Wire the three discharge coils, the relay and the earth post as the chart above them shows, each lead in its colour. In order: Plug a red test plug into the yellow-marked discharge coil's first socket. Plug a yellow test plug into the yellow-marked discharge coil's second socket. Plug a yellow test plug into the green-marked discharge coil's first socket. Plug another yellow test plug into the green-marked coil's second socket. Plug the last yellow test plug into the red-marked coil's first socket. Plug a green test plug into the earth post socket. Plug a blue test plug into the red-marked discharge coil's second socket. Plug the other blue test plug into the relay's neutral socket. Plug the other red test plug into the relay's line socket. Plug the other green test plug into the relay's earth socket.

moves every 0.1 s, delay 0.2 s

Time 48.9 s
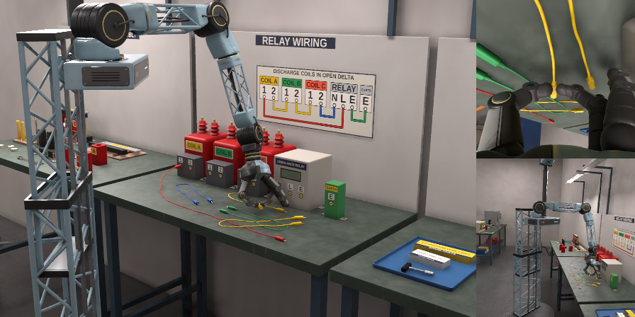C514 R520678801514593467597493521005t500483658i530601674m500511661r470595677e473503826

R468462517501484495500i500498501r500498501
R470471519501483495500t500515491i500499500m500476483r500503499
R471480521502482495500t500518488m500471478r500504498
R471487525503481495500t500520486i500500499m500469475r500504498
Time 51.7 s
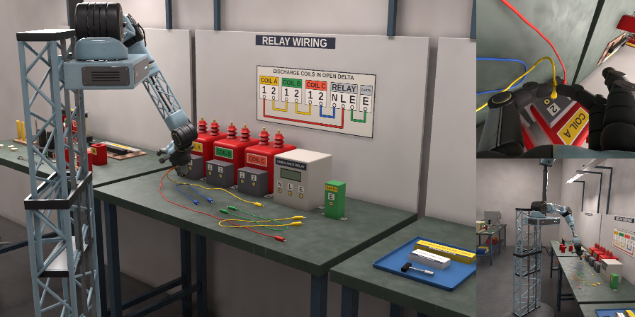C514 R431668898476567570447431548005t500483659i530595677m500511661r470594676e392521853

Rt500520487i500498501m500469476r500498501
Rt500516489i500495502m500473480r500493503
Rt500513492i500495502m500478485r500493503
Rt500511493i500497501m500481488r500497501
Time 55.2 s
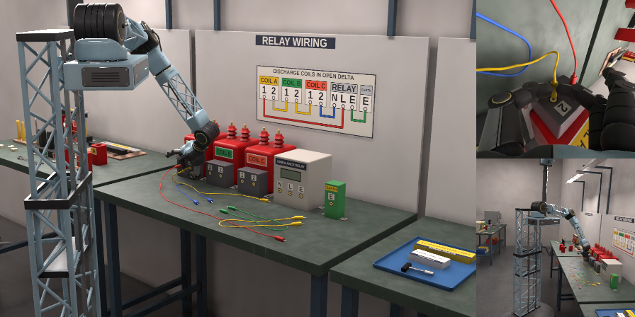C514 R439671903460571558446431548004t500483658i530595676m500510661r470594676e404525853

Rt500523484m500465471
R502499503
R504499505
R506499506
R507499506
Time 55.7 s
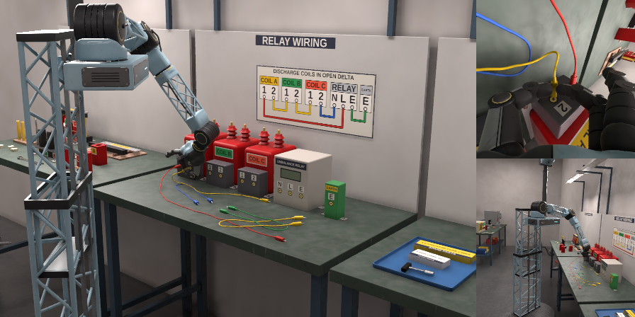C514 R439671903460571558446431548004t500483659i530595676m500510661r470594676e405525853

R506499506
hold
Rt500519488m500473479
Rt500519488m500472479
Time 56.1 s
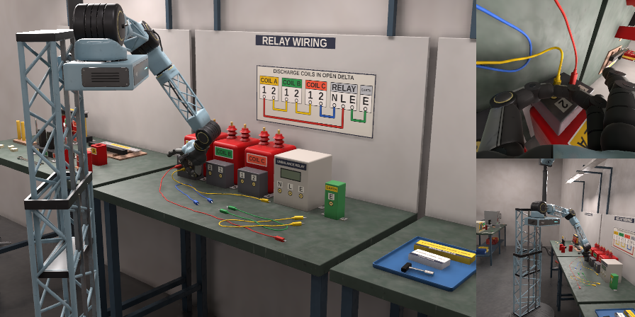C514 R442671905460571558446431548000t500487656i530595676m500503657r470594676e406525852

R500500501t500520488m500472478
R502500504
R502500504
hold
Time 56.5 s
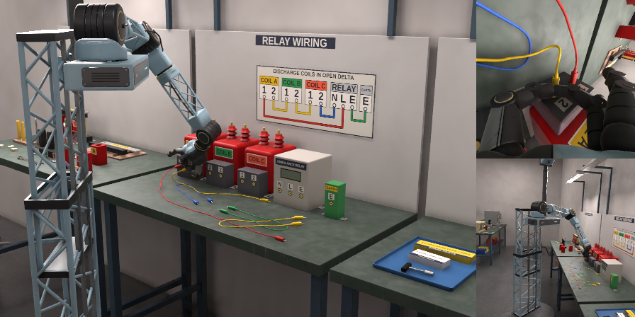C514 R442671905460571558446431548000t500487656i530595676m500504657r470594676e406525852

Rt500517489i500495502m500474480r500495502
R500500500t500513491i500492503m500479484r500491503
Rt500510494i500491503m500484489r500491503
Rt500506496i500491503m500489493r500491503
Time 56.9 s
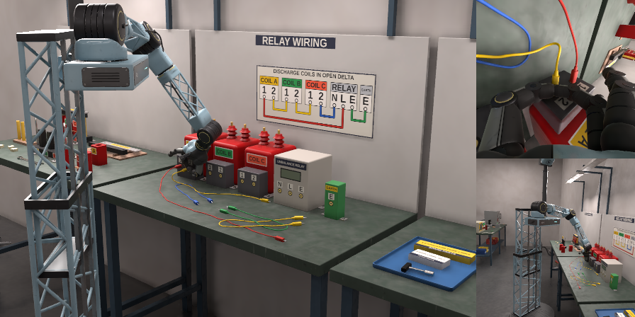C514 R442671906460571558446431548000t500487656i530592677m500504657r470592677e406525852

Rt500502498i500491503m500495497r500492503
Rt500498500i500491503m500501500r500492502
Rt500496501i500504499m500504502r500503499
Ri500517494m500504502r500514495
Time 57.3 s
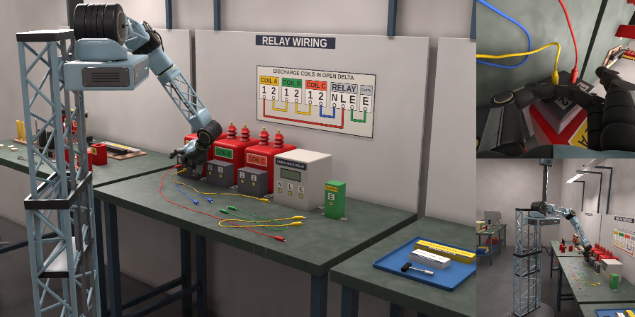C514 R442670906460571558446430548000t500486656i530581681m500504657r470583680e406525852

Rt500500499i500523490m500499499r500520492
Rt500510494i500520491m500484489r500519492
Rt500517489i500509495m500475480r500509496
Rt500514493i500498501m500480487r500498501
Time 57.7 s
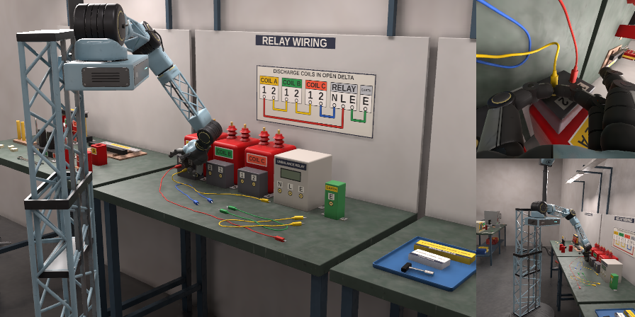C514 R442671906460571558446431548000t500484656i530598675m500506657r470598675e406525852

Rt500514493m500479486
Rt500515492i500494503m500477484r500495502
Rt500512494i500501500m500482488r500502499
R500499500t500503499i500514492m500496497r500513492
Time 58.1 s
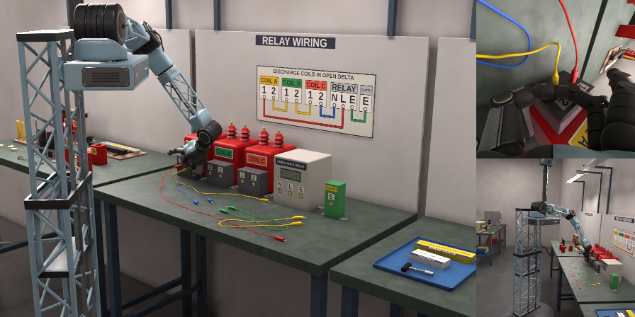C514 R442671906460571558446431548000t500487654i530600674m500504656r470601674e406525852

Rt500494502i500523485m500511502r500516490
Rt500492503i500521485m500515504r500516489
R499500498501501499500r500513491
R497500495501502499500t500494503i500506495m500507502r500509493
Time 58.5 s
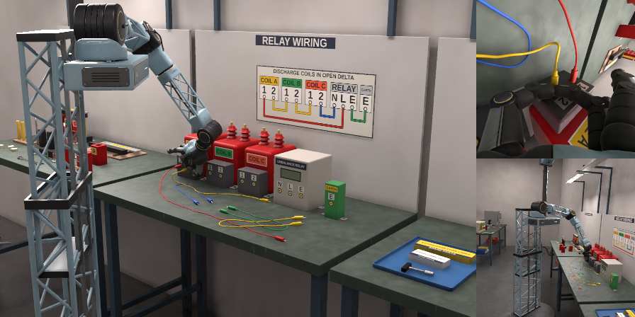C514 R442670906460571558446431548001t500485655i530616664m500509657r470612666e406525852

R493500493503504498500t500497501m500502500r500506495
R491500491504506497500t500499500
R489501491505507496500
R489503492505507495500t500501500m500499500
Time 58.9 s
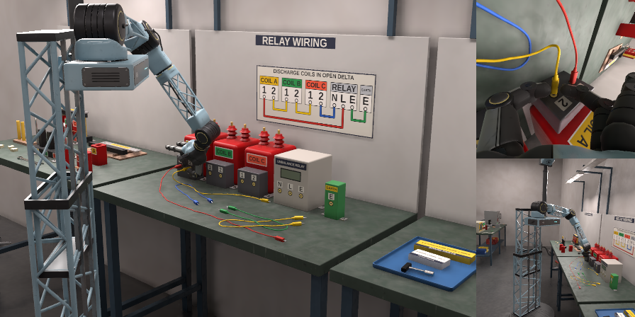C514 R441671904463570561447430548016t500479658i530625657m500519660r470624658e403524853

R490505494505506495500
R493504495504505496500
R495502497502503498500
hold
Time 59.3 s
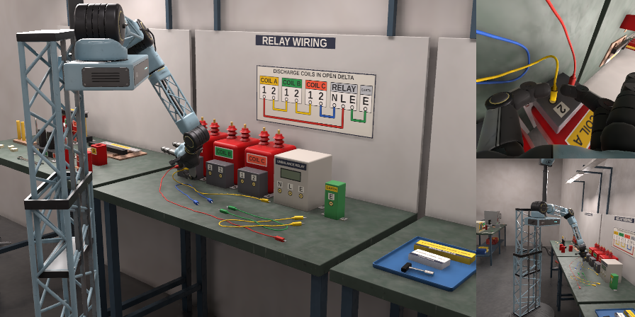C514 R437672901474568569446431548015t500480658i530625657m500518660r470625657e398524853

hold
hold
hold
hold
Rt500504500m500496500
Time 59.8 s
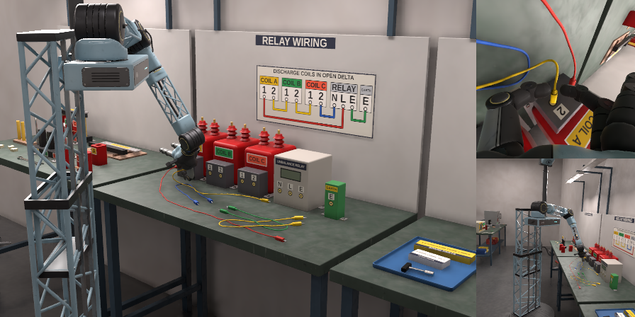C514 R436672901476567570447431548015t500480658i530625657m500518660r470625657e397523853

R501500500t500505500m500495500
Rm500495500
R501500500t500504500m500495500
Rt500504500m500495500
Rm500495500
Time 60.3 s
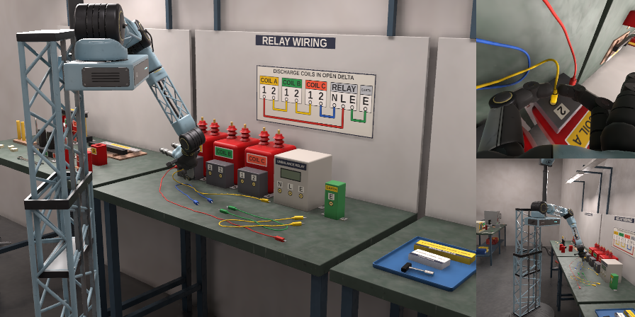C514 R436672901476567570447431548005t500484658i530625657m500513660r470625657e397524853

R501500501t500501499m500497499
R502500503t500510494i500497502m500483490r500495504
R504499504t500518488i500494505m500472479r500493506
R504499505t500519487i500493506m500471478r500493506
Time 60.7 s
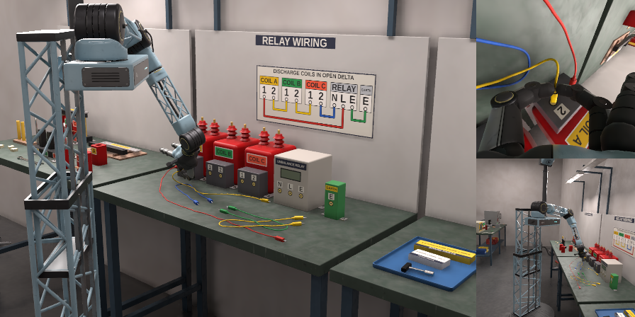C514 R436672901476567570447431548000t500486658i530624658m500509660r470624658e397524853

R505499505t500519487i500492506m500471478r500492506
R506499506t500519487i500492506m500470477r500492506
R507498507t500520487i500492506r500492506
R508498508t500520486i500492505m500469476r500492505
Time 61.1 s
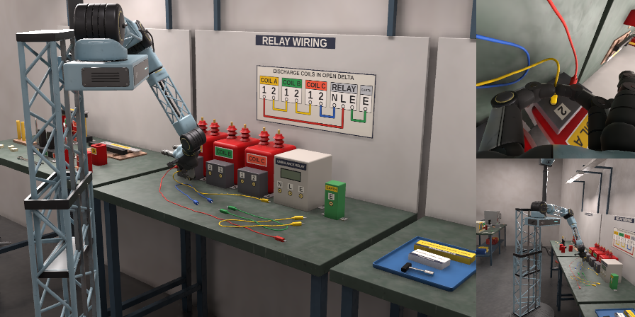C514 R437673902475567570447431548000t500487657i530614665m500508660r470614666e398524853

R507498508i500492505r500492505
R508498509t500521486i500493504m500468475r500493504e501502500
R509498510t500521485i500492504m500468474r500493504
R501501501500500500500
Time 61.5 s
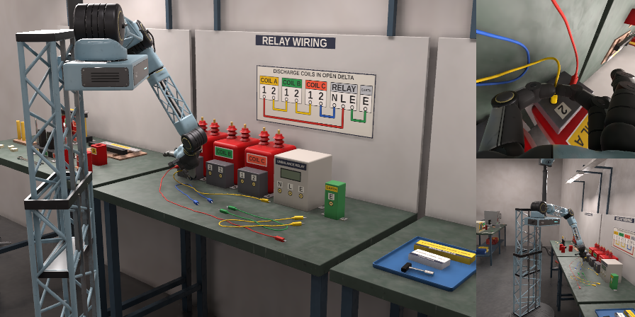C514 R438673903475568569447431548000t500488657i530605671m500509659r470605672e399524853

R501499500i500494503m500467474r500495502
Ri500495503
Rt500521485r500497501
R502499501i500497501r500497501
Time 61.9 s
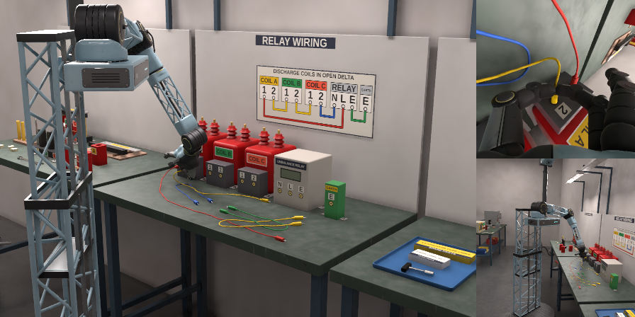C514 R438673903475568569447431549000t500488657i530597675m500509660r470598675e399524853

R501499501
R501499501501501500500
R500498501
R500498500
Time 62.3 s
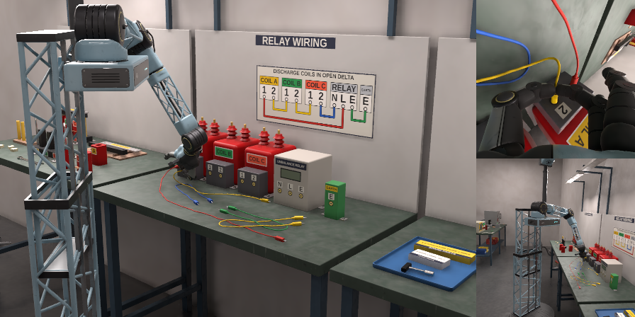C514 R438673903475568569447431549000t500488657i530594676m500509660r470595676e399524853

hold
hold
Rt500518487i500497501m500471478r500497502
Rt500515490i500493503m500475483r500492503
Rt500512492i500493503m500480487r500492503
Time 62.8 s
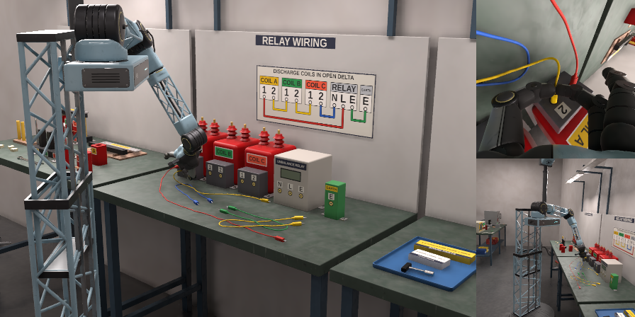C514 R438672903475567570447430548000t500488658i530594676m500508660r470595676e399524853

R500499499t500510494i500498501m500483490r500498501
Rt500508495i500505498m500486492r500505498
R501499500t500506496i500510496m500490494r500510496
Rt500497498i500517492m500501497r500517492
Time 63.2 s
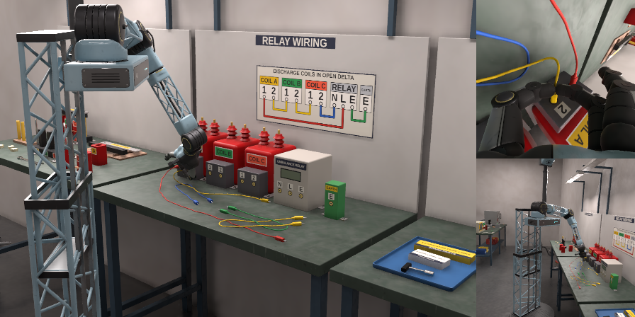C514 R438672903475567570447430548000t500487658i530590678m500509660r470590678e399524853

R501500501t500490500i500527484m500512499r500526485
R501500501t500488501m500514500r500522486
R501499500t500488502i500517487m500513501r500515489
R501498498t500494500i500507493m500506501r500509492
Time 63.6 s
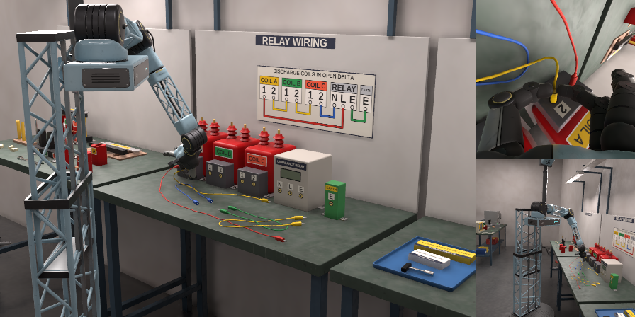C514 R438672903476567570447430548014t500480658i530617664m500517659r470616665e399524853

R500496496i500504496
R500493493i500504496
R502486486499500498500i500503497
R506480478496501497500t500501500
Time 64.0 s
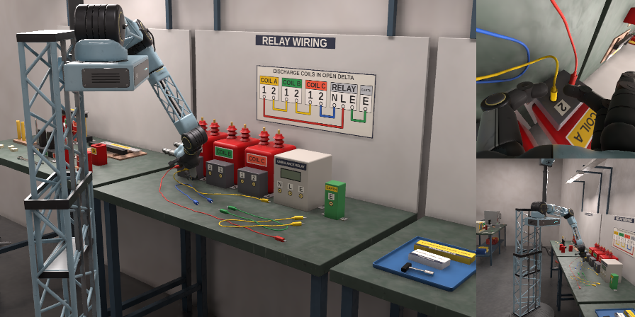C514 R438671902476567570447430548026t500474658i530620661m500523660r470624657e399523853

R512476470493501495500
R519476462489502492500i500503497
R527480457485503489500i500503497e479472501
R532485456482504488500i500506495
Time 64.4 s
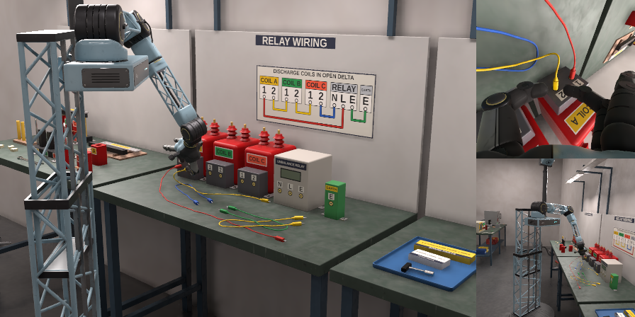C514 R443662890482575564443439555026t500475657i530619662m500523660r470625657e395511854

R535494455480505487500i500507494e482485499
R537501454479506487500i500505496e484492499
R535508456479506488500i500503497e490501499
R531513462481505490500e495505500
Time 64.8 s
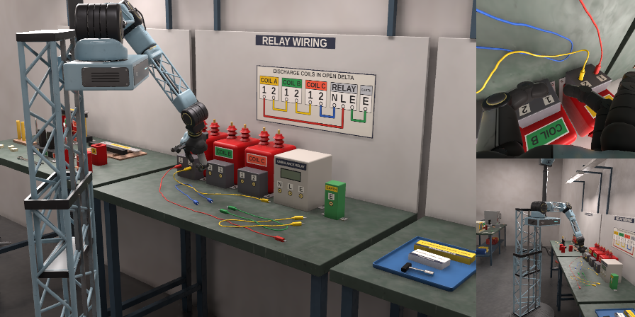C514 R455659873497589546439462569025t500475657i530623659m500523660r470625657e389505854

R525518469484504492500
R519517478489504494500
R511516486493503496500
R505510493
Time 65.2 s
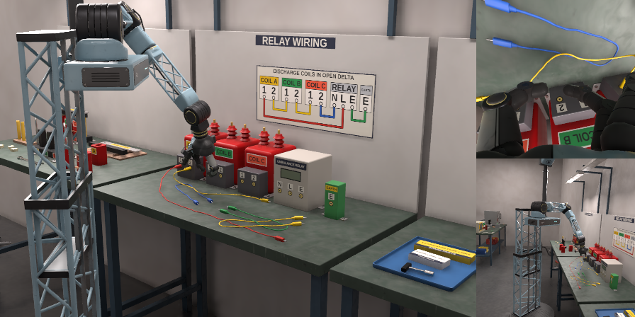C514 R468665858512597523441489580025t500475657i530625657m500523660r470625657e388508854

R501505498498500499500
hold
R500501500
hold
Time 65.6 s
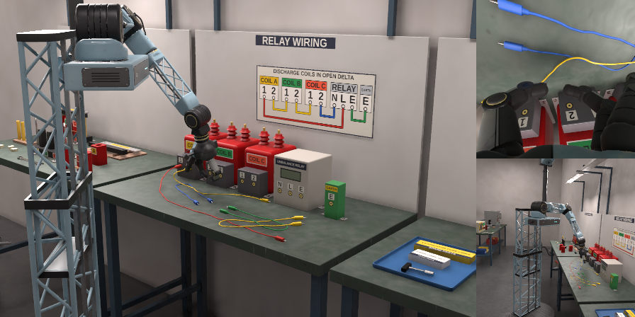C514 R469668856514597519441493581025t500475657i530625657m500523660r470625657e388510854

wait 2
R502504500
R504510501
R508519503
R510525504e510525499
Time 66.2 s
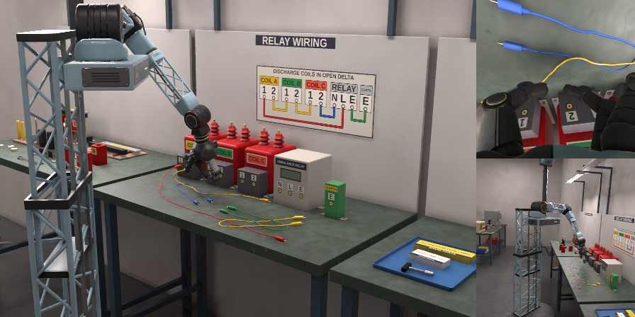C514 R470669856514597519441493581025t500475657i530625657m500523660r470625657e389512854

R509527503
R505526502501500500500
R502520501
R500514500
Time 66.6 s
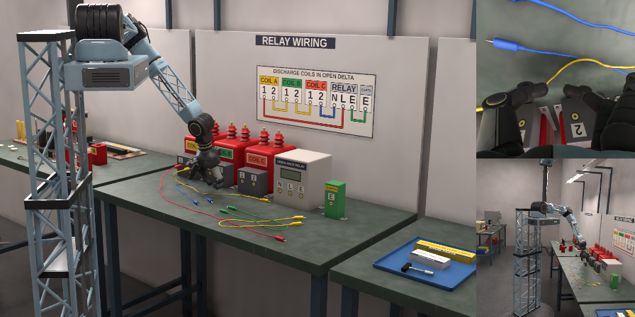C514 R473679858514597519442493581025t500475657i530625657m500523660r470625657e394521854

R500508500
R500504500
hold
hold
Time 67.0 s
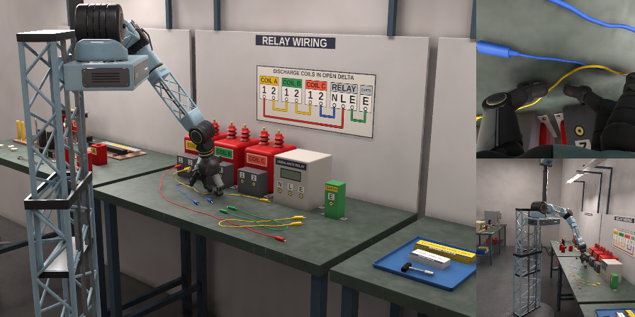C514 R474685858514597519442492581025t500475657i530625657m500523660r470625657e395525853

Rt500501501m500498500
Rt500504501m500495500
Rm500495500
Rt500504500m500495500
Rt500504500m500495500
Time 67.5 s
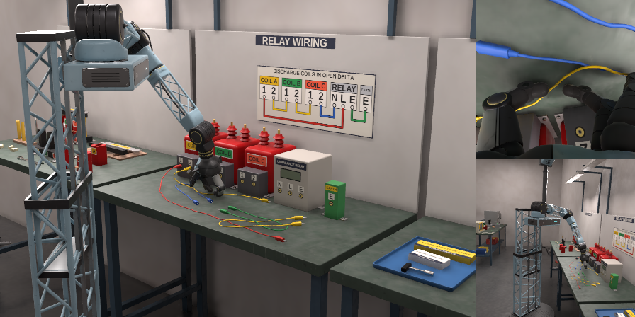C514 R474685858514597519442492581022t500476658i530625657m500522660r470625657e395525853

Rm500495500
Rt500503500m500495500
Rt500504500m500495500
Rt500504500m500495500
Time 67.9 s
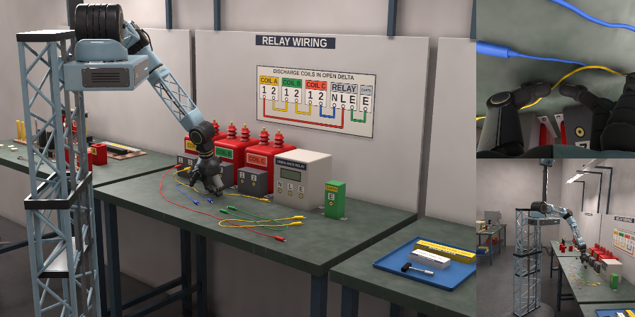C514 R474685858514597519442492581012t500480658i530625657m500515660r470625657e395525853

Rt500504500m500495500
Rt500504500m500496500
Rt500505500m500495500
Rm500495500
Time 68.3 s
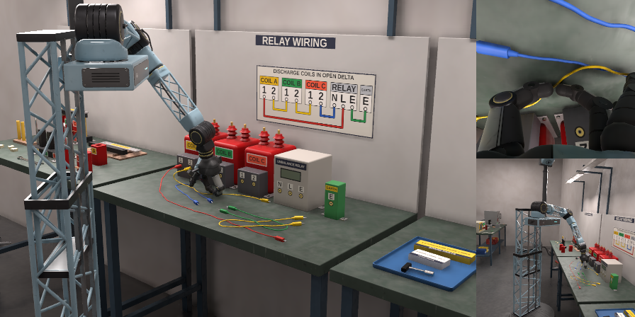C514 R474685858514597519442492581001t500485658i530625657m500509660r470625657e395525853

Rt500505499m500495499
Rt500505499m500496499
Rt500501499m500498499
R500501500t500505496i500497503m500491494r500497503
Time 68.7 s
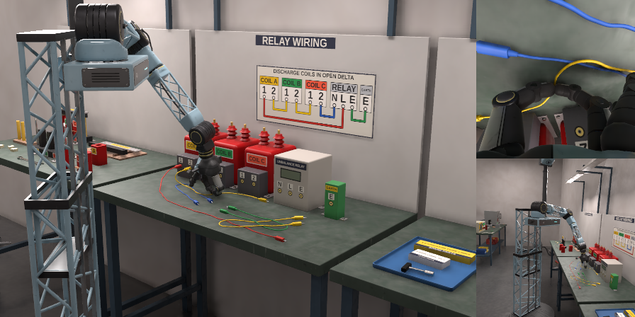C514 R474685858514597520442492581000t500488659i530625657m500506661r470625657e395525853

Rt500510494i500493506m500484490r500494505
Rt500513491i500493506m500480486r500493506
Ri500492506r500492506
Rt500512492i500492506r500492506
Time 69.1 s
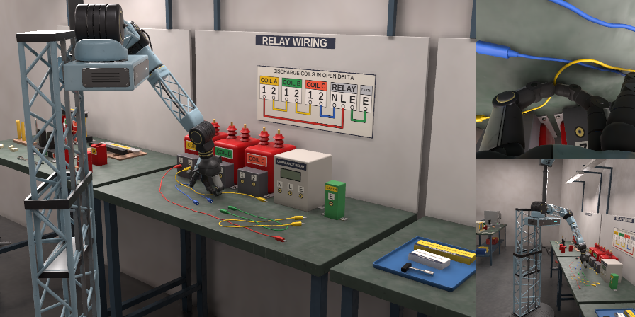C514 R474685858514597520442492581000t500488659i530620661m500506661r470621660e395525853

Ri500492506r500492506
Ri500492506r500492505
Rr500492505
Ri500492506r500492505
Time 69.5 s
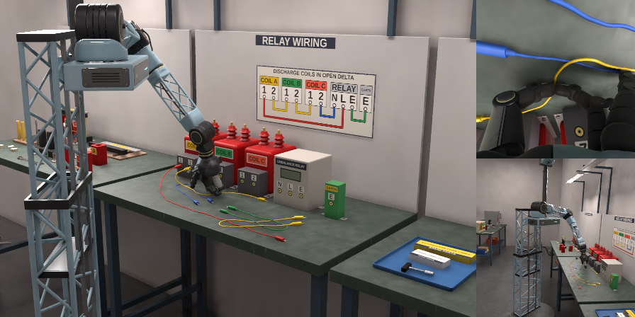C514 R473685858514597520442491581000t500488659i530617664m500506661r470611667e395525853

Rr500492505
Rr500492504
R500499498500501499500r500494503
R498496498501502499500r500495502
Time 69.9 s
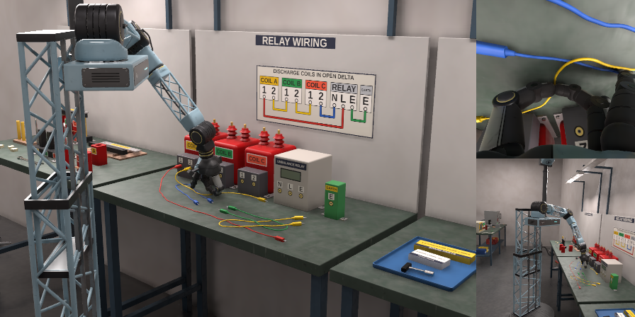C514 R473685858513597520442491581000t500488659i530616665m500506661r470603673e395525853

R496492497502503500500i500493505r500496502e490498500
R493488496504503501500e489496500
R490487493505504501500i500497502
R486488492505505500500i500499501
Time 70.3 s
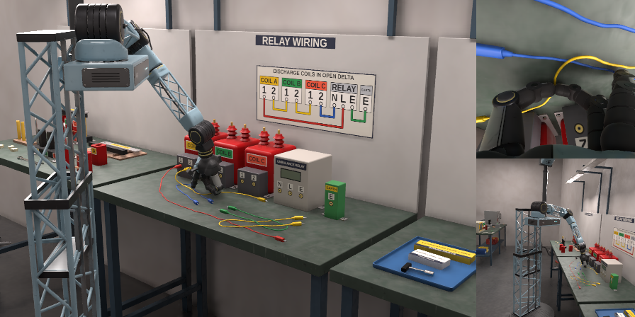C514 R472683857513597522444489582000t500488659i530609670m500506661r470595676e393524853

R480492489504506500500
R475495487503507499500
R472498484502507499500
R470499483502507499500e477496498
